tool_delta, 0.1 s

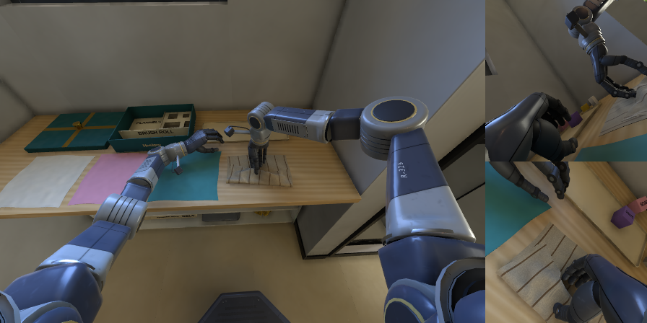R 49 546 457, 8 88 -47, -10 48 87, 42, tips 15 19 124, 21 75 126, 4 75 125, -13 76 122, -27 78 109. L -104 533 575, 72 58 39, -51 82 -27, 30, tips 15 -25 124, 21 -69 125, 4 -69 125, -12 -70 121, -28 -72 109. Base. Camera 1417, 0 74 67, 100 0 0

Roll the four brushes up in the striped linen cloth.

R501499501495502501507t500496500i500503500m500503500r500503500l500503500 L500500500500500500501t500500500i500501500m500500500l500500500 B500500500
